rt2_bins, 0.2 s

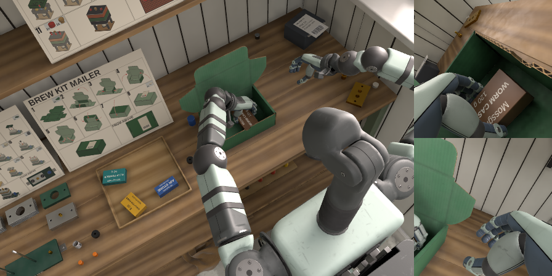R 518 -292 1029, 23 47 -85, 97 -20 15, 35, tips 12 16 104, 18 63 106, 4 63 105, -10 63 102. L 574 -117 873, 1 0 -100, 7 100 1, 53, tips 13 -7 105, 18 -72 105, 4 -72 105, -11 -72 103. Base. Camera -81 284 2030, 49 -18 -85, -53 -84 -13

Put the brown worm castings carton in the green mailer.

0 128 128 128 128 128 128 146 128 128 128 128 128 128 128 128 128 128 128 128 128 128 127 128 128 128 87 128 146 130 128 118 129 128 122 129 128 125 128 128 128 128
